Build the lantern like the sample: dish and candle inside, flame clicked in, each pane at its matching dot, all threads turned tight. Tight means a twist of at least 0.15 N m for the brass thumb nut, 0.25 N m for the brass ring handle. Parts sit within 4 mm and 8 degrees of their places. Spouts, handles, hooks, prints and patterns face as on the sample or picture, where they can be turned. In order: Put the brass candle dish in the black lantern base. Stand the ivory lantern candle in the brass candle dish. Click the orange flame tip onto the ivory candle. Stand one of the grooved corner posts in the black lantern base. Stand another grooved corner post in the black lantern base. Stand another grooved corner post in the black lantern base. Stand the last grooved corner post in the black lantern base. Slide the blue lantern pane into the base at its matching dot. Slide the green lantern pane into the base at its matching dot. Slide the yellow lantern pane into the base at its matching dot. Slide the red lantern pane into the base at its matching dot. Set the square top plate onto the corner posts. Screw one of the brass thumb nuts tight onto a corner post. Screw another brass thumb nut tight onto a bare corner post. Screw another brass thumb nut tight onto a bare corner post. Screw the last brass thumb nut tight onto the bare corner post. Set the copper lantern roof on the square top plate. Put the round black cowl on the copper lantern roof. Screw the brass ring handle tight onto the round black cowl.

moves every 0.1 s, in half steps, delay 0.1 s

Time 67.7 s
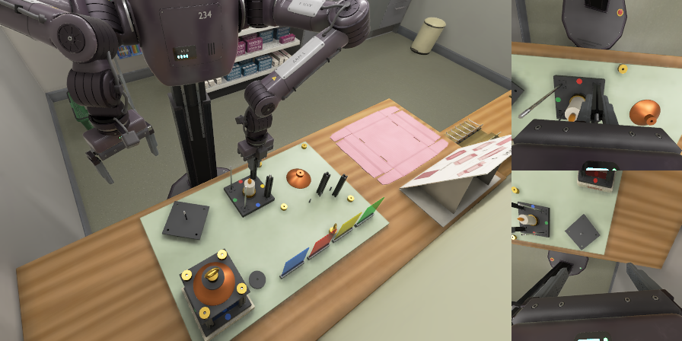C551 R434624348500600500434500425110e366537375 L509678395500600500584500554016e562565423

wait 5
L500502500
hold
hold
hold
L501500501
L501500501500500500500
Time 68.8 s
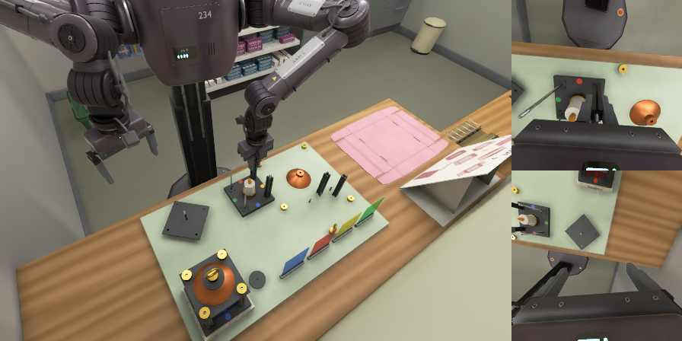C551 R434624348500600500434500425110e366537375 L509678395500600500584500554016e562565423

hold
hold
L500498503
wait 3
L500500503500500500512
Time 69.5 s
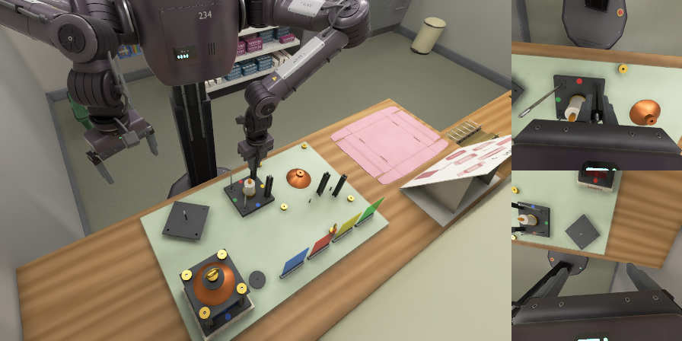C551 R434624348500600500434500425110e366537375 L509678395500600500584500554016e562565423

hold
hold
hold
hold
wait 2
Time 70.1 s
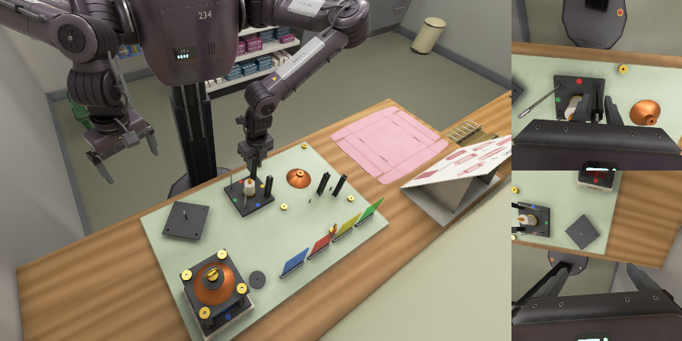C551 R434624348500600500434500425110e366537375 L509678395500600501584500554028e562565423

hold
L500498503
hold
L501498501497500500500
hold
L501498504500500500500
hold
